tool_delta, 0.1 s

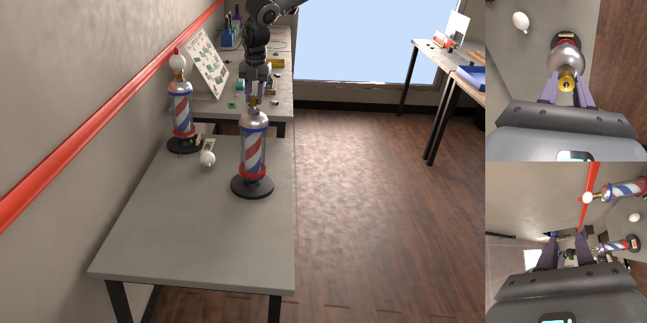R 61 295 1747, -66 0 -75, 0 100 0, 34. L 41 460 1110, 0 100 0, 95 0 -31, 31. Base. Camera 822, 0 54 84, 100 0 0

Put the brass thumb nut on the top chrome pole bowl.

R500500500 L499499507500500499469 B500500500
